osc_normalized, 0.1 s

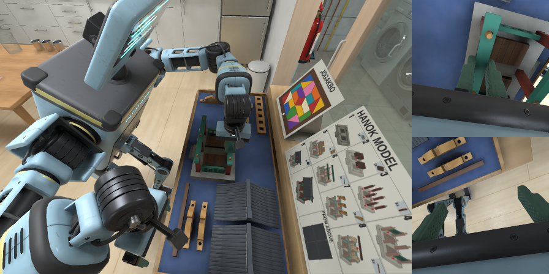R 402 -363 1030, 0 0 -100, -1 -100 0, 110. L 521 -8 937, 0 0 -100, -99 -15 0, 17. Base. Camera 549 -438 1506, -18 62 -76, 96 27 -1

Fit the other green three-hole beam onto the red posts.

[0.000, 0.000, 0.000, 0.000, 0.000, 0.000, -1.00, 0.000, -0.001, -0.003, 0.000, 0.000, 0.000, 1.00, 0.000, 0.000, 0.000]
